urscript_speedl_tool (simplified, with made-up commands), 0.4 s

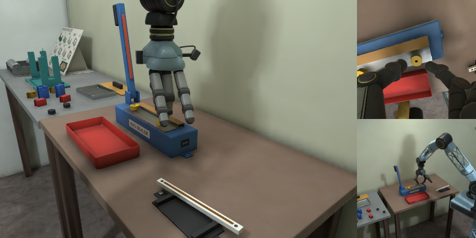R -40 240 699, -1 100 0, 32 0 -95, 36, tips 0 -31 176, 30 125 157, 0 28 178, -30 125 157. Camera 355, 0 36 93, 100 -1 0

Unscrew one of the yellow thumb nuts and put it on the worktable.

speedl(in_tool([-0.003, 0.000, 0.056, 0.00, 0.00, 0.00]), a=5)
rq_move(193)
set_thumb([0.000, 0.000, 0.000])
set_index([0.000, 0.000, 0.000])
set_middle([0.000, 0.000, 0.000])
set_ring([0.000, 0.000, 0.000])
